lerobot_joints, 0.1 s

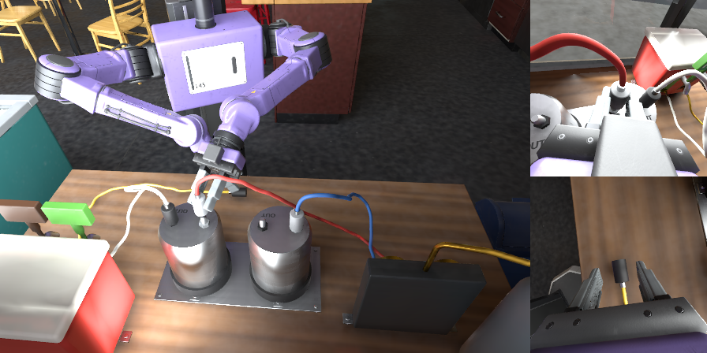R joints 118 40 51 121 85 38 -1, 451 -43 826, 20 46 -87, 92 -40 0, 56. L joints 105 4 77 64 -88 -33 38, 685 -159 1014, 62 -61 -49, -70 -72 1, 28. Torso joints 647. Base. Camera 1197 -170 1543, -70 21 -69, 32 95 -4
{"right_j1.pos": 118.0, "right_j2.pos": 39.7, "right_j3.pos": 51.1, "right_j4.pos": 121.1, "right_j5.pos": 85.0, "right_j6.pos": 37.8, "right_j7.pos": -1.4, "right_grip.pos": 59, "left_j1.pos": 104.8, "left_j2.pos": 3.7, "left_j3.pos": 77.0, "left_j4.pos": 63.7, "left_j5.pos": -88.0, "left_j6.pos": -32.6, "left_j7.pos": 37.7, "left_grip.pos": 30, "t1.pos": 646.6, "forward.pos": 0.0, "left.pos": 0.0, "turn_left.pos": 0.0}

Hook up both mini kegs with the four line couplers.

{"right_j1.pos": 118.0, "right_j2.pos": 39.8, "right_j3.pos": 51.1, "right_j4.pos": 121.1, "right_j5.pos": 85.0, "right_j6.pos": 37.8, "right_j7.pos": -1.5, "right_grip.pos": 59, "left_j1.pos": 104.2, "left_j2.pos": 3.6, "left_j3.pos": 77.5, "left_j4.pos": 63.3, "left_j5.pos": -89.1, "left_j6.pos": -32.2, "left_j7.pos": 37.1, "left_grip.pos": 19, "t1.pos": 646.6, "forward.pos": 0.0, "left.pos": 0.0, "turn_left.pos": 0.0}
